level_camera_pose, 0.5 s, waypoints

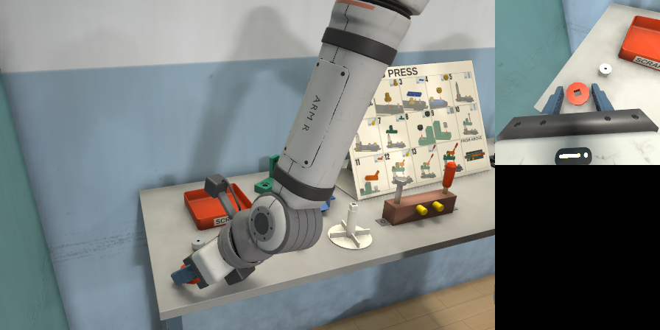R -88 390 478, -59 67 45, 60 0 80, 52. Camera 408, 0 40 91, 100 0 0
R478598369441567545560500580052

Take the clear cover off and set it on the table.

R478594370441567545560500580046
